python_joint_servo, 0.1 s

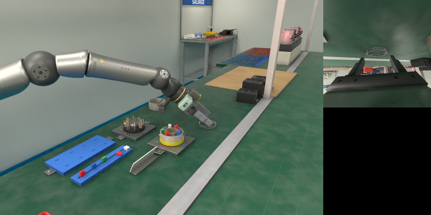R joints 36 66 2 40 -40 32 -130, 711 -565 30, 38 -66 -64, 87 50 0, 75. Torso joints 331. Base. Camera -23 -879 386, 76 53 -37, 57 -82 -1
arm.servo_j([0.628, 1.156, 0.030, 0.705, -0.690, 0.559, -2.266])
arm.gripper.move(0.075)
torso.move(0.331)
base.move(0.000, 0.000, 0.000)

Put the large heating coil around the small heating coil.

arm.servo_j([0.627, 1.164, 0.025, 0.706, -0.693, 0.552, -2.258])
